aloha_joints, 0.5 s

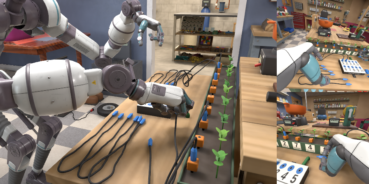R joints 100 47 -68 90 57 -35 57, 939 -147 52, 20 54 -82, 97 -2 22, 0, tips 25 45 133, 27 72 135, 9 56 78. L joints 60 44 4 126 59 -87 60, 695 286 198, 17 -62 -77, -96 -27 0, 50, tips 21 -10 153, 22 -106 155, 9 -54 92. Torso joints 285. Base. Camera 1084 -857 409, -35 86 -37, 93 37 0
[1.043, 0.764, 0.076, 2.195, 1.030, -1.515, 1.042, 0.42, 0.021, -0.010, 0.153, 0.022, -0.106, 0.155, 0.009, -0.054, 0.092, 1.747, 0.814, -1.190, 1.568, 0.998, -0.607, 0.988, 0.00, 0.025, 0.045, 0.133, 0.027, 0.072, 0.135, 0.009, 0.056, 0.078, 0.285, 0.000, 0.000, 0.000]

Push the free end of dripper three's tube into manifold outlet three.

[1.043, 0.764, 0.076, 2.195, 1.030, -1.515, 1.042, 0.42, 0.022, -0.010, 0.153, 0.022, -0.106, 0.155, 0.009, -0.055, 0.092, 1.792, 0.833, -1.272, 1.599, 0.982, -0.444, 0.714, 0.00, 0.025, 0.051, 0.131, 0.028, 0.065, 0.132, 0.009, 0.056, 0.078, 0.285, 0.000, 0.000, 0.000]
